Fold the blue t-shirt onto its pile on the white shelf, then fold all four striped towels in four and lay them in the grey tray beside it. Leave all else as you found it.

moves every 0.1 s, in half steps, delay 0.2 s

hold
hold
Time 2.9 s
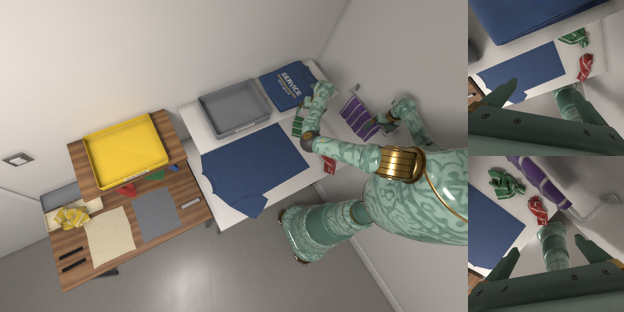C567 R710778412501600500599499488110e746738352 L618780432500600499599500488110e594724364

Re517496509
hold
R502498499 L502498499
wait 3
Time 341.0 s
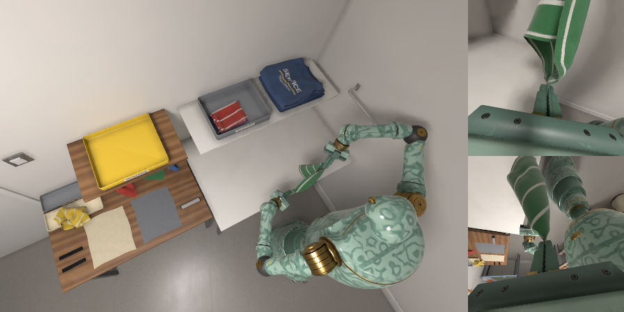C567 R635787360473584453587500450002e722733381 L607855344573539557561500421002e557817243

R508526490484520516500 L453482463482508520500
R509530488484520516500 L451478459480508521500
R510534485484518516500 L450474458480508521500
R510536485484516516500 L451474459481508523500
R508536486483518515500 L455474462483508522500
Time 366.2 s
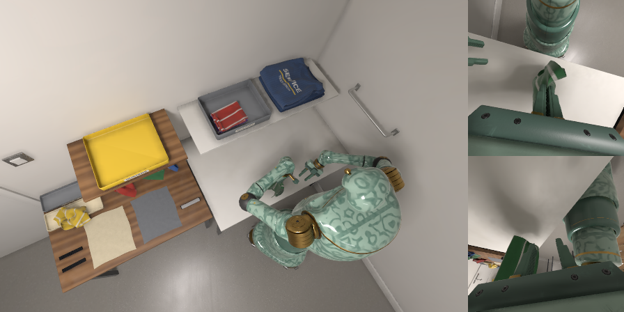C567 R637875374452579463582526448039e727804373 L593852360508599487414501450003e536801316

hold
hold
hold
hold
hold
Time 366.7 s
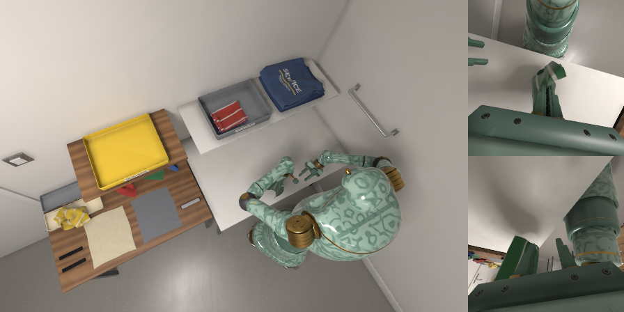C567 R637875374452579463582526448039e727804373 L593852360508599487414500450003e536800316

hold
hold
hold
hold
hold
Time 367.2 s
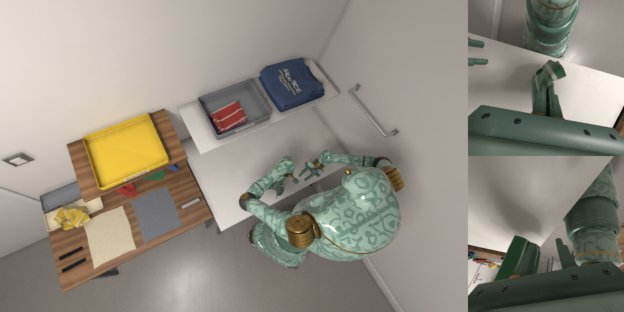C567 R637875374452579463582526448039e727804373 L593852360508599487414500450003e536800316

hold
hold
hold
hold
hold
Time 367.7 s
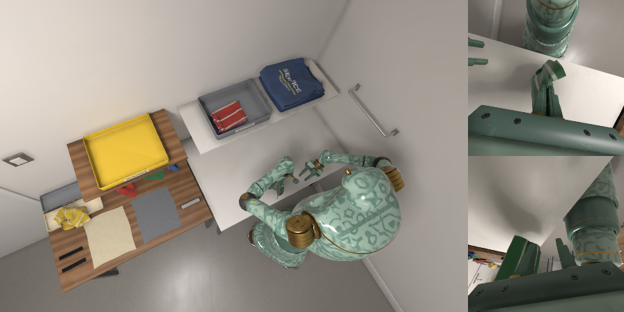C567 R637875374452579463582526448039e727804373 L593852360508599487414500450003e536800316

hold
hold
hold
hold
hold
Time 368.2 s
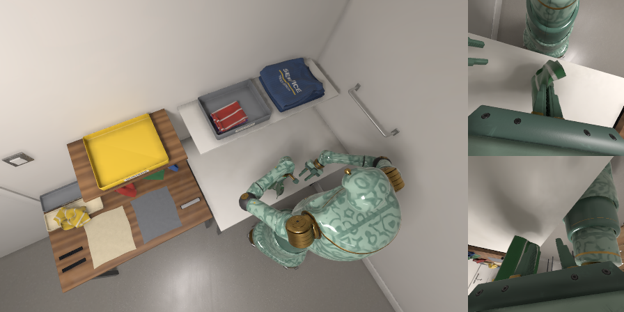C567 R637875374452579463582526448039e727804373 L593852360508599487414500450003e536800316

hold
hold
hold
hold
hold
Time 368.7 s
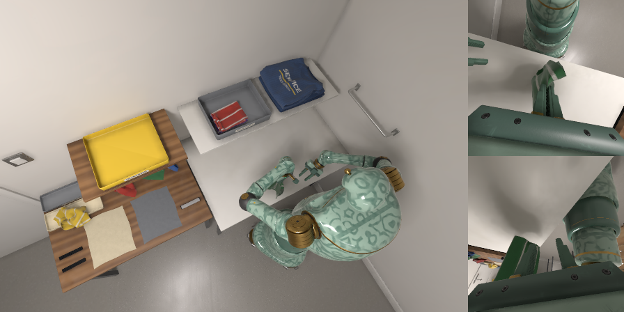C567 R637875374452579463582526448039e727804373 L593852360508599487414500450003e536800316

hold
hold
hold
hold
hold
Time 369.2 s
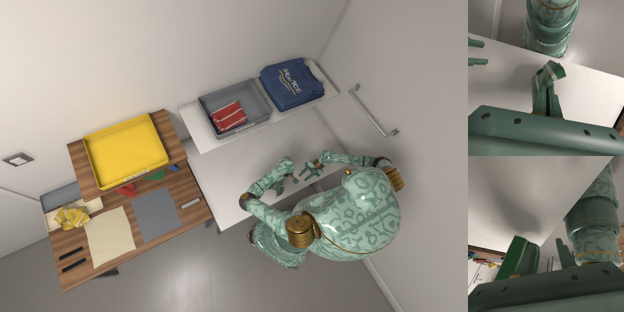C567 R637875374452579463582526448039e727804373 L593852360508599487414500450003e536800316

hold
hold
hold
hold
hold
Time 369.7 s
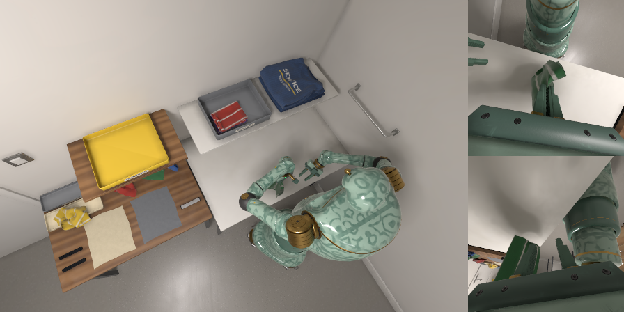C567 R637875374452579463582526448039e727804373 L593852360508599487414500450003e536800316

L491482505500486500500
L482464508502472499500
L478456510502466499500
L478458510502466499500
L477458509502466499500e477478497
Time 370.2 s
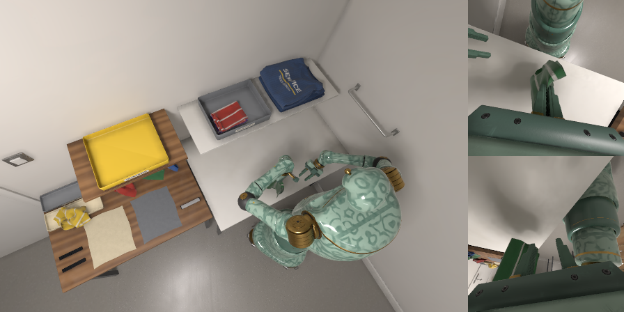C567 R637875374452579463582526448039e727804373 L592849361510599488419501441003e534798316

L477458509502466499500
L476458510502466499500
L473458509500466500500
L472458507500468500500
L472458507502466499500
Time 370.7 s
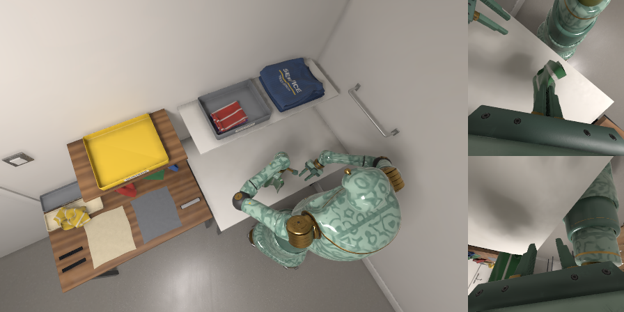C567 R637875374452579463582526448039e727804373 L585837364514599494442503418003e527791315

L472458507502466499500
L472458507502466499500
L470460508502466499500
L469460506502466499500
L469460506502468499500e480476486
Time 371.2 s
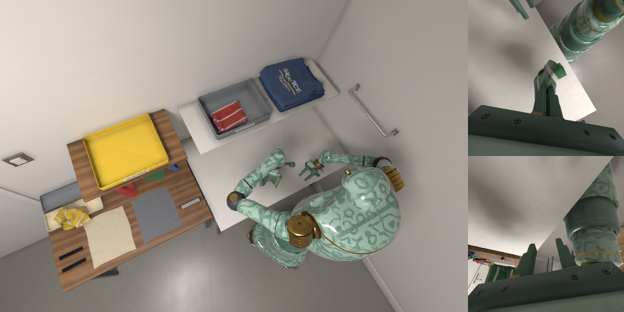C567 R637875374452579463582526448039e727804373 L577826366515599500471505405003e520782313

L467460507502468499500
L467460507502466499500
L466458506502466499500
L464458505500464500500
L464458505499464498500
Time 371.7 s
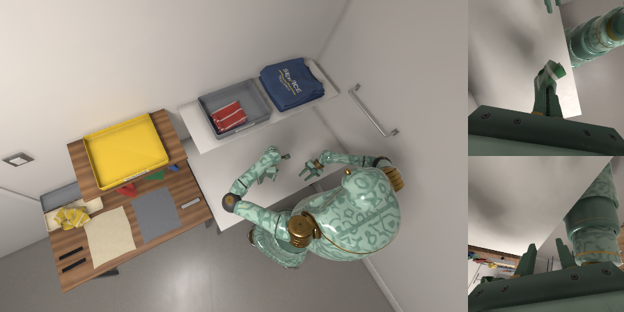C567 R637875374452579463582526448039e727804373 L569815368515599507502507400003e514775309

L462458506499464498500
L459458505500464500500
L455458506500464500500
L455458506501466497500
L455456506501464497500
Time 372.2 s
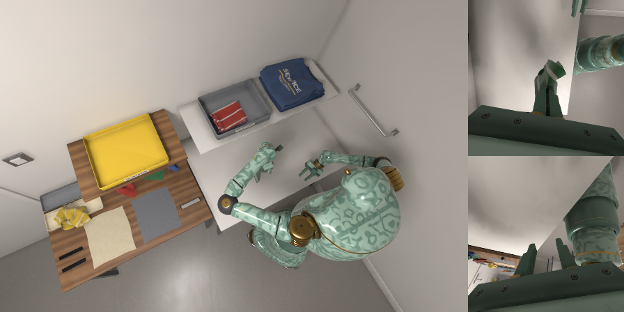C567 R637875374452579463582526448039e727804373 L558804370513598512535506407003e509765305

L454458504499464498500
L451458503500464500500
L453460502500466500500
L453460499499464498500
L453460499499464498500
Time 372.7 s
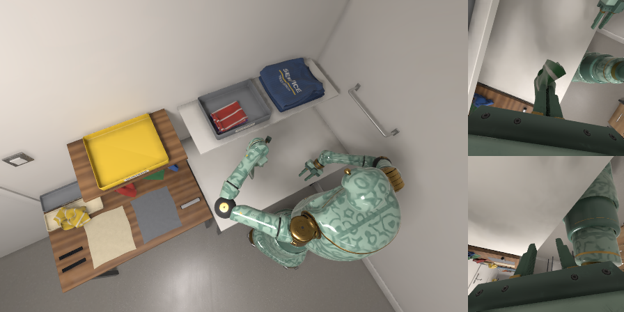C567 R637875374452579463582526448039e727804373 L545792371510598516564506423003e506756300

L455462498499466498500
L457462497500464500500
L460466495500464500500
L460468495501464497500
L464468493500464496500
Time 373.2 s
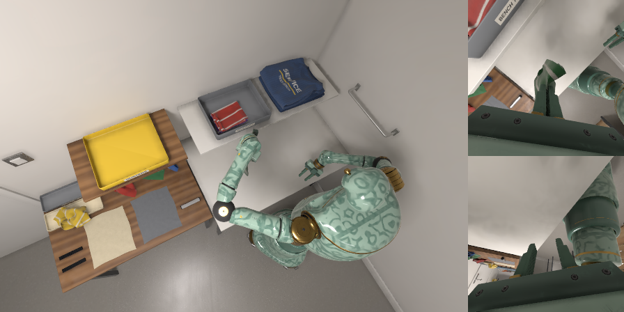C567 R637875374452579463582526448039e727804373 L533782371506598518586504449003e505748296

L465470492500464493500
L467470491500462493500
L467470491500462493500
L467472491499464491500
L468472493499464491500
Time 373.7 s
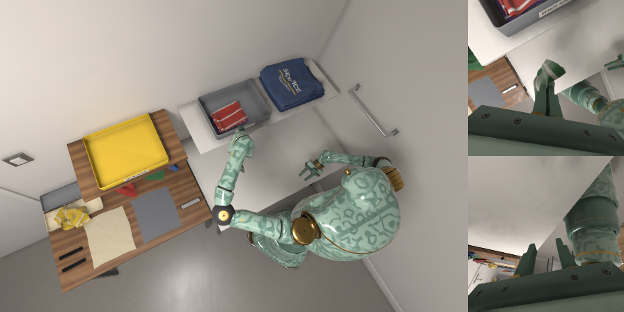C567 R637875374452579463582526448039e727804373 L523773370504598520598500481003e504743291

L468472493500462493500
L470474492500462493500
L471476489502464492500
L471476489502464492500
L471476489499464491500
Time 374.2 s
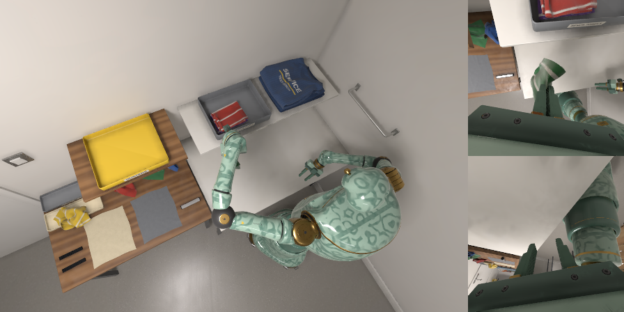C567 R637875374452579463582526448039e727804373 L514766368505598522598492516003e504739288

L472478491499464491500
L472478491500464493500
L472478488500462493500
L474480487500462493500
L477484488500466493500
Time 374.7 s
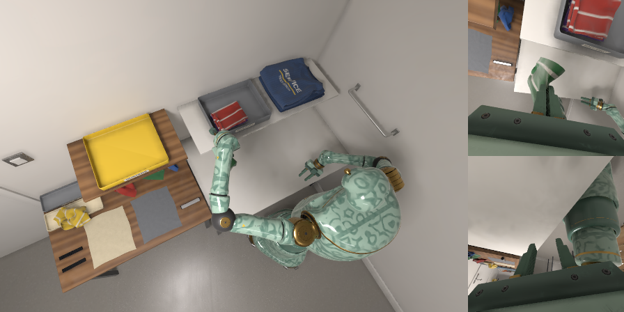C567 R637875374452579463582526448039e727804373 L506760365505597524587484547003e504736285

L484490493501480495500
L494496497501492497500
hold
L502498499
hold
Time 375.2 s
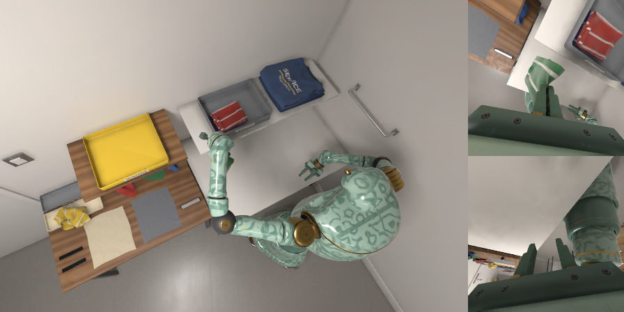C567 R637875374452579463582526448039e727804373 L500757363505597526572479566003e504734282

hold
B503505495
B508516485
B515529472
B521539462
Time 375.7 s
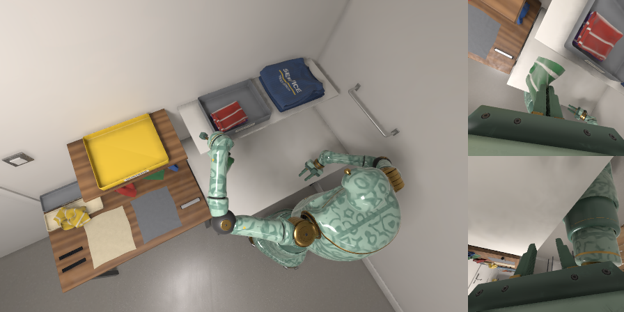C567 R637875374451579463581526448039e727804373 L501756363504597526572479566003e504734283

B526546455
B528550451
B528549452
B525546455
B521539462
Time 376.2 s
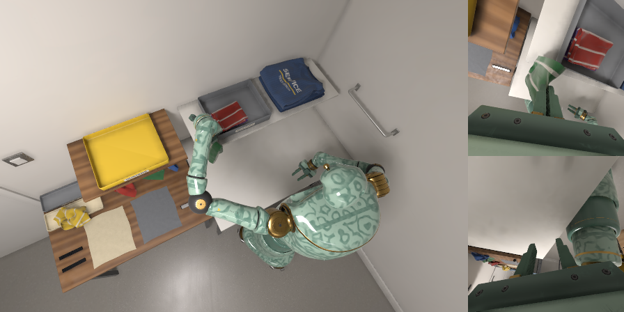C567 R623875375447579471573526437039e713804361 L487756384508597524581479555003e479734304

B515529472
B509517484
hold
hold
hold
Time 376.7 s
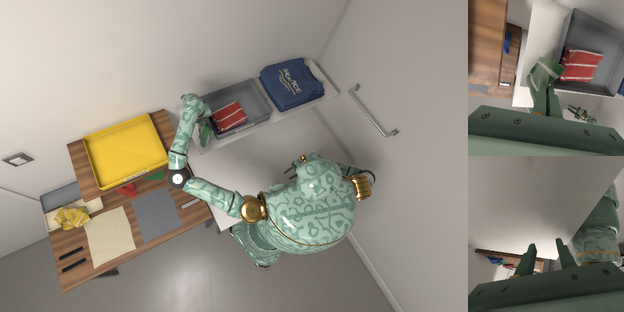C567 R612875377444579477565526428039e699804352 L477757403512597523587479545003e460734325

hold
hold
hold
hold
hold
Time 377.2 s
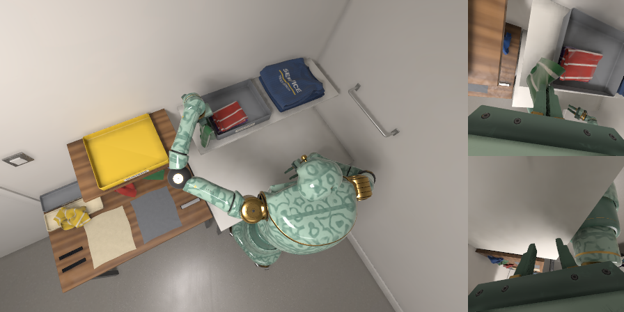C567 R612875377443579477565526428039e699804352 L478756403511597523587479545003e460734325

hold
hold
hold
hold
hold
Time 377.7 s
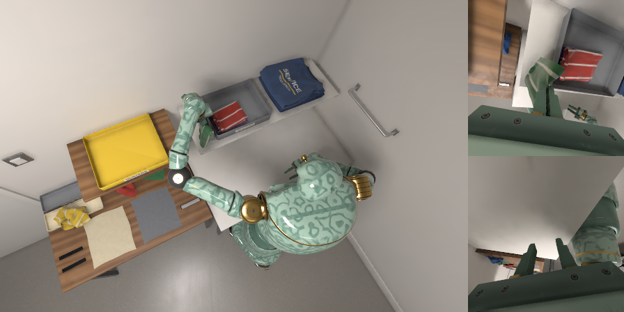C567 R612875377443579477565526428039e699804352 L478756403511597523587479545003e460734325

hold
hold
hold
hold
hold
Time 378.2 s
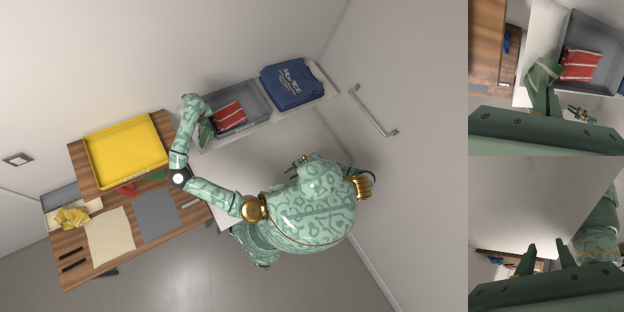C567 R613875377443579477565526428039e699804352 L478756403511597523587479545003e460734325

hold
hold
hold
hold
hold
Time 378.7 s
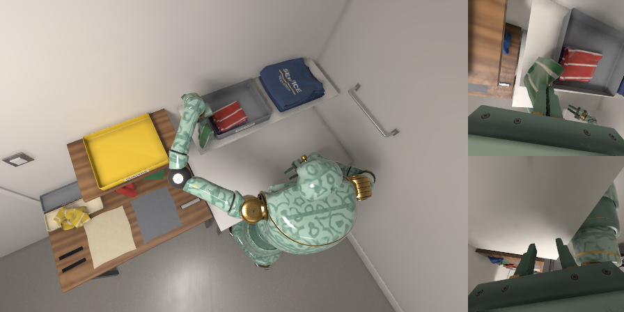C567 R613875377443579477565526428039e699804352 L478756403511597523587479545003e460734325

hold
hold
hold
hold
hold
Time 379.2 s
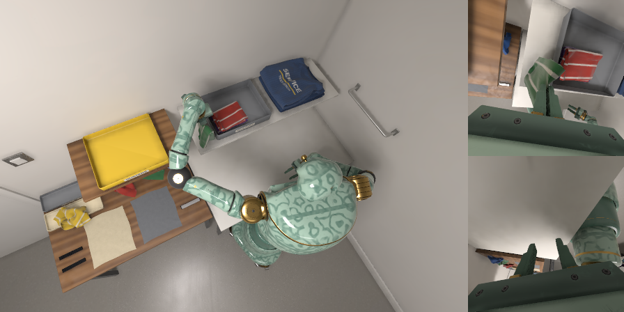C567 R613875377443579477565526428039e699804352 L478756403511597523587479545003e460734325

hold
hold
L495500515
L489500529
L491500536502498499500
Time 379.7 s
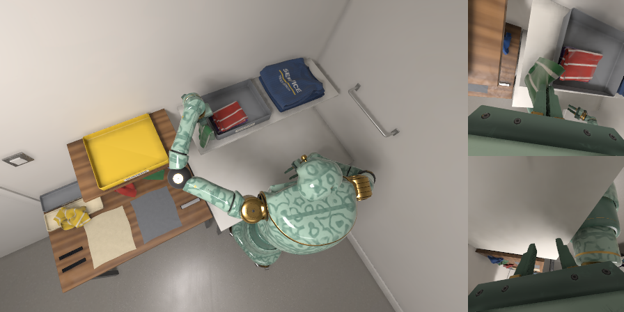C567 R613875377443579477565526428039e699804352 L478756403511597523587479545003e460734325

L493500536
L497500534502500499500
L501500530
L505500525502500499500
L509500520502498499500
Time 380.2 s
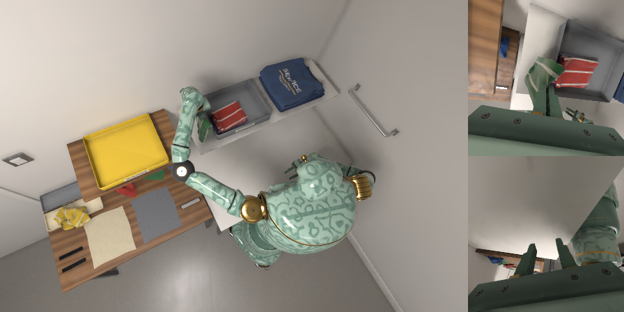C567 R613875377443579477565526428039e699804352 L476757412512596523587478545003e463733332

L513500518501498497500
L519502517
L523504516501500497500
L527504519502500496500
L532504519
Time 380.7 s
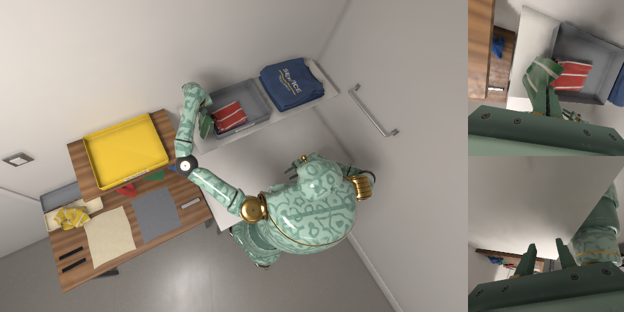C567 R613875377443579477565526428039e699804352 L479757418513596524586477546003e466733337

L532506519501498497500
L534508519501498497500
L535508521501500497500
L534508519501500497500
L533510518502500496500
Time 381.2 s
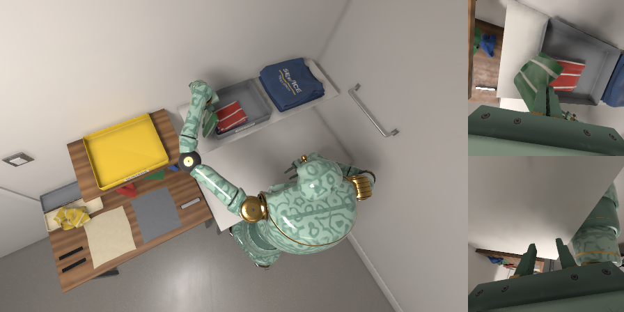C567 R613875377443579477565526428039e699804352 L487759423515596525585474546003e469733342

L533512518501500495500
L532512519501498495500
L532516519501498495500
L533518518502500496500
L531520517502500496500
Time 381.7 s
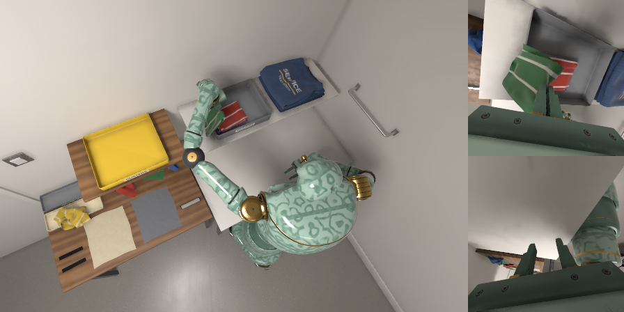C567 R613875377443579477565526428039e699804352 L496762428519595526584471547003e473734347

L531522517501500495500
L531526517503500494500
L531526517
L530526515502500496500
L529524513501498495500
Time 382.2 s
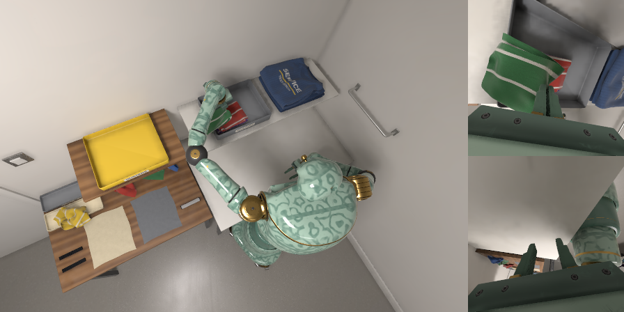C567 R613875377443579477565526428039e699804352 L505769433523594527582467546003e475738351

L527526514501498495500
L524526514502500496500
L523526512502500496500
L523526512502500496500
L523526512502500496500
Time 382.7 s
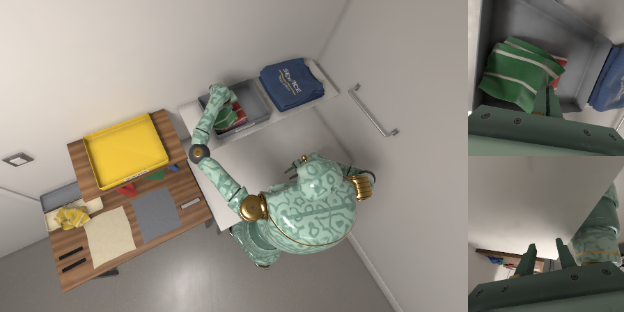C567 R613875377443579477565526428039e699804352 L512776438526592529581463546003e477742354

L523528512502500496500
L523530512502500496500
L520530511502500496500
L519530510502500496500
L519530510502500496500
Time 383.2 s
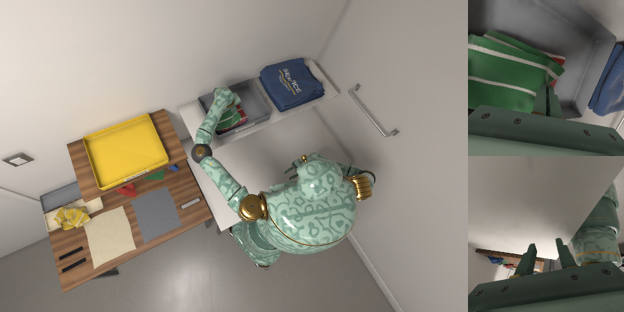C567 R613875377443579477565526428039e699804352 L519784441529591530579460546003e480747356

L519530510502500496500
L517530509502500496500
L509518504
hold
hold
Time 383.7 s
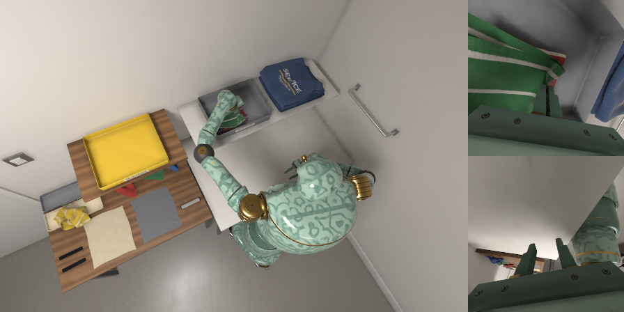C567 R613875377443579477565526428039e699804352 L524793444532589532578456545003e482752358

hold
L500500500
hold
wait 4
L505500501
L509500504
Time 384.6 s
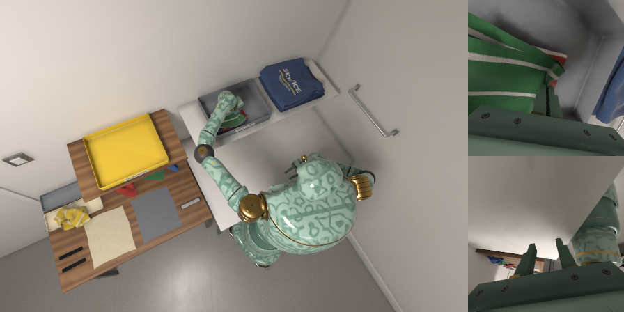C567 R613875377443579477565526428039e699804352 L524794444532589532578456545003e482753358

L509500504
L509498504500500500510
L510498506500500500507
L510498506500500500507
L510496506
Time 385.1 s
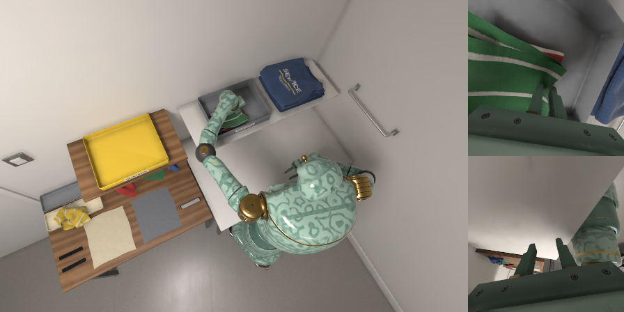C567 R613875377443579477565526428039e699804352 L526794445532589532578456545013e483753359

L511492503500500500510
L508492502
L505490501
L503484501
L500476500502500499504
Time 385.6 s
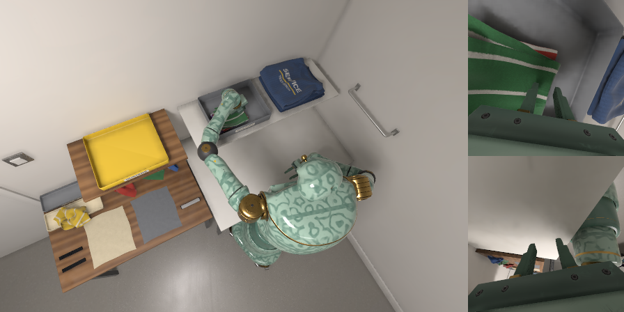C567 R613875377443579477565526428039e699804352 L529792447532589532578456545030e486752361

L499466498
L501458497
L501452497
L501454497498500501504
L499456498
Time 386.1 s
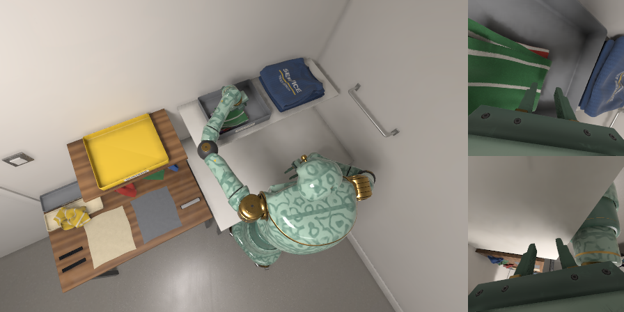C567 R613875377443579477565526428039e699804352 L529784447532589532578456545034e486748361

L500460496
L498468492500504504500
L496472489499506510500
L495476480496508514500
L496478473496510514500
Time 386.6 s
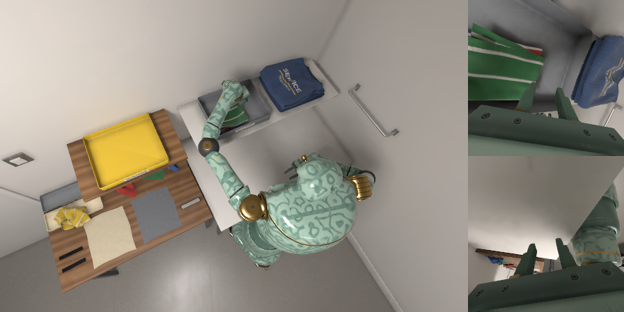C567 R613875377443579477565526428039e699804352 L528774445530590531580458543038e487742362

L495480464498510513500
L495478459497508511500
L493480453495508512500
L493482448495508512500
L493486444495508512500
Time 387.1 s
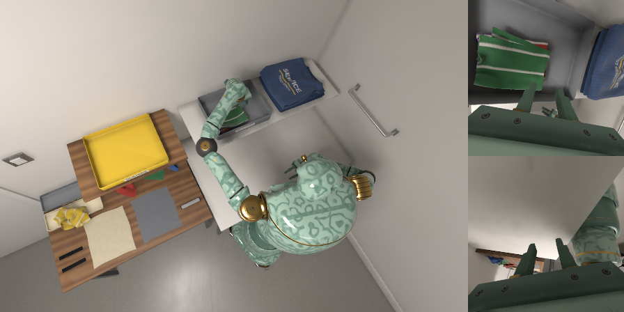C567 R613875377443579477565526428039e699804352 L527768437522594527587469538038e485737359

L493486440495508512500
L493490437495510512500
L494492439497508511500
L496494461498504508500
hold
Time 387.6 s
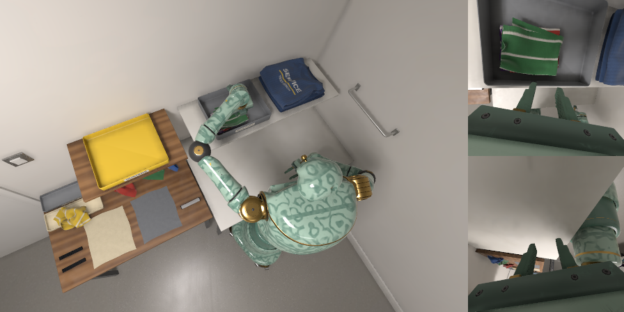C567 R613875377443579477565526428039e699804352 L525764421513597523593480531038e478732352

hold
hold
hold
B494499502
B482498505
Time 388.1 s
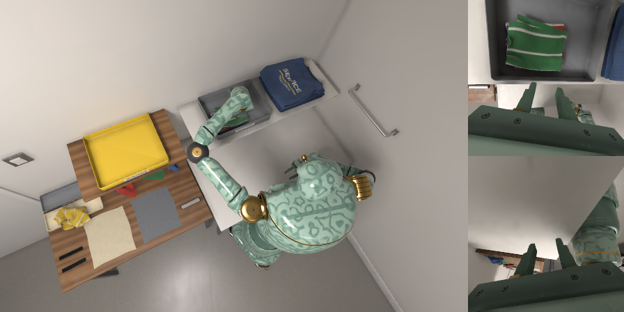C567 R613875377443579477565526428039e699804352 L525764418511597522594483531038e477731350

B470496509
L504494486 B459495512
B449494514
B442493516
B438492518
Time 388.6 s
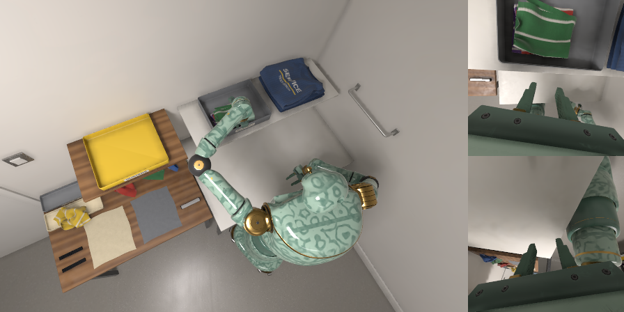C567 R615875364444579476567526430039e702804344 L526764403510597522593483533038e479731336

B438492518
B437492518
B441492517
B446493516
B455494513
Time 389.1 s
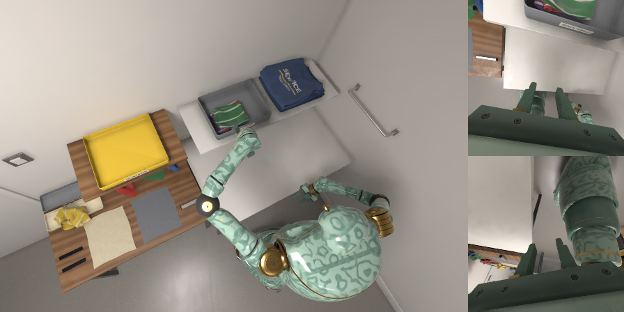C567 R623875334446579472571526435039e710804319 L531764366509597523590483539038e489731298

B464496510
B475497507
B488499504
B497501501
B500504499
